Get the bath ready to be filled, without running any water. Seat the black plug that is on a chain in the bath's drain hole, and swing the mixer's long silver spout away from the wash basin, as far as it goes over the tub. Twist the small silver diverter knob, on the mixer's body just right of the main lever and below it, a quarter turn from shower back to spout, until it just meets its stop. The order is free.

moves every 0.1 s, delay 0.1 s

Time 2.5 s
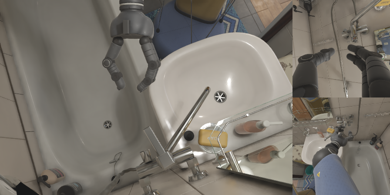C578 R492658292499541409597480490036t500469676i515528677m485528677e410571426

R499515495496508462500e468556512
R500515495497508462500e470557512
R500515495498507462500e473558512
R500515495498506462500e476555513
R499516495498505461500e480554513
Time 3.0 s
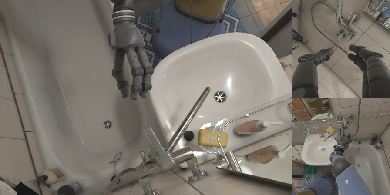C578 R491666289509533406559422479042t500467677i515532678m485532678e396596429

R500515495499504461500e483553512
R500515494500503461500e486550511
R500515494500503461500e488546509
R501514493501502461500
R501512492502501461500
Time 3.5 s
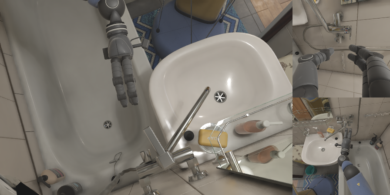C578 R490675286520523405493403475043t500467677i515532678m485532678e388620433

R502513492502501461500e496541503
R502512491503500461500e497536501
R503512489503499462500
R504511488504498462500e501536497
R505511487505498462500e503533494
